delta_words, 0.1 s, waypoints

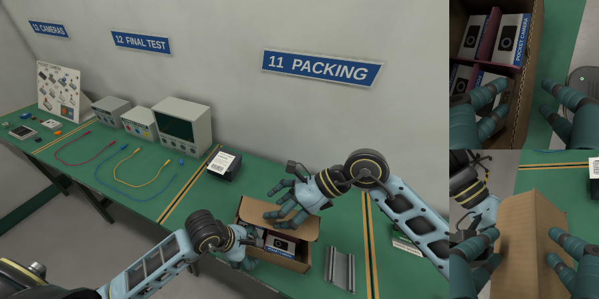R 128 434 256, -63 78 7, 31 16 94, 57, tips 18 -37 131, 19 37 131, -19 37 131, -19 -38 131. L 74 579 212, 54 83 14, -16 26 -95, 39, tips 19 28 131, 19 -27 131, -19 -27 131, -19 27 131. Base. Camera 635, 0 67 74, 100 0 0

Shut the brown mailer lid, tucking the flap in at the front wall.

R left 1 down 1 tipaway 0 close 1t500501500m500499500r500501500 L left 1 up 5 near 1 tipaway 0 close 7t500495500i500505500m500504500r500495500 B500500500
